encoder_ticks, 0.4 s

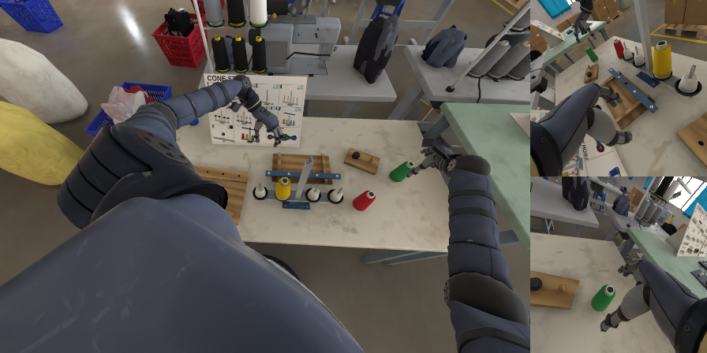R joints 51 4 -33 46 21 -45 25, 761 -86 152, 13 21 -97, 99 0 14, 96, tips 15 -12 123, 24 105 124, 6 106 125, -10 40 66, -21 39 60. L joints 27 58 -32 71 106 -77 -69, 467 393 131, -19 -15 -97, -45 89 -5, 61, tips 15 -9 125, 24 -84 126, 6 -85 126, -10 -41 66, -22 -39 59. Torso joints 770. Base. Head 44 60. Camera 98 46 725, 36 35 -87, 70 -72 0
2627,2096,1677,2574,2289,1535,2337,96,15,-12,123,24,105,124,6,106,125,-10,40,66,-21,39,60,2351,2708,1687,2853,3256,1176,1261,61,15,-9,125,24,-84,126,6,-85,126,-10,-41,66,-22,-39,59,770,0,0,2048,2549,2731

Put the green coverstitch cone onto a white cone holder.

2617,2063,1693,2544,2148,1570,2506,96,15,-12,123,23,106,124,6,106,125,-10,41,66,-21,39,59,2351,2708,1687,2853,3256,1176,1261,61,16,-9,125,24,-84,126,6,-85,126,-10,-41,65,-21,-39,59,770,0,0,2048,2548,2731
